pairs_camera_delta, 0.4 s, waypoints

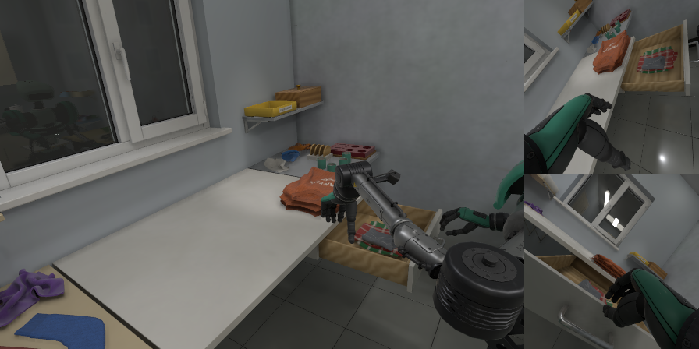R 673 203 1166, -47 60 64, -66 -72 19, 10, tips 15 35 124, 21 60 125, 4 61 125, -13 61 121, -28 64 110. L 222 144 867, 9 94 34, 9 34 -94, 96, tips 15 9 124, 21 -102 126, 3 -103 126, -12 -103 122, -28 -101 104. Base. Camera 1442, -9 -93 -35

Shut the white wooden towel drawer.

R: position x=+32 y=+71 z=+3 rotation rx=+0.9 ry=+1.4 rz=+2.2 grip=+2 thumb thumb_x=+0 thumb_y=-2 thumb_z=+0 index index_x=+0 index_y=+0 index_z=+0 middle middle_x=+0 middle_y=+0 middle_z=+0 ring ring_x=+0 ring_y=+0 ring_z=+0 little little_x=+0 little_y=+0 little_z=+0 | L: position x=-9 y=+7 z=-13 rotation rx=-0.4 ry=-4.7 rz=-1.7 thumb thumb_x=+0 thumb_y=+3 thumb_z=+0 index index_x=+0 index_y=-4 index_z=-1 middle middle_x=+0 middle_y=-3 middle_z=+0 ring ring_x=+0 ring_y=-3 ring_z=+0 little little_x=+0 little_y=-2 little_z=-1 | base forward=+0 left=+0 turn_left=+0.0
